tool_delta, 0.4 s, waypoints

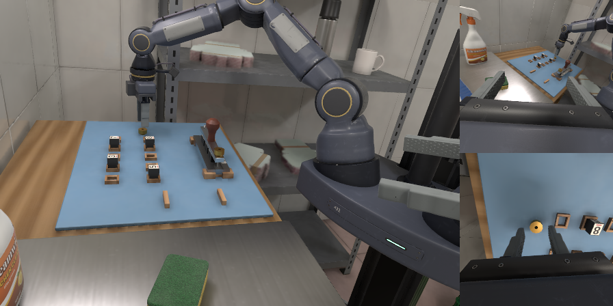R -213 361 938, 1 100 0, 43 -1 -90, 42. L 221 154 348, -79 18 59, 57 -15 81, 110. Base. Camera 416, 5 42 91, 99 -12 0

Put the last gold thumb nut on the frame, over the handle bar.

R500499528501499493500 L500500500500500500500 B500500500
